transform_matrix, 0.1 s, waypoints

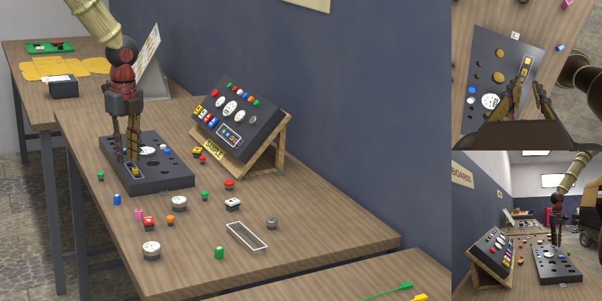R 542 -150 945, 1 1 -100, -100 -4 -1, 27. Camera -248 -1361 1545, 64 67 -38, 73 -68 2
matrix: 0.038 -0.999 0.009 0.542 -0.999 -0.038 0.012 -0.150 -0.012 -0.010 -1.000 0.945; gripper: 0.027

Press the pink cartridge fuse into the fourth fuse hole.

matrix: 0.254 -0.967 0.008 0.512 -0.967 -0.254 0.003 -0.212 -0.001 -0.008 -1.000 0.944; gripper: 0.024
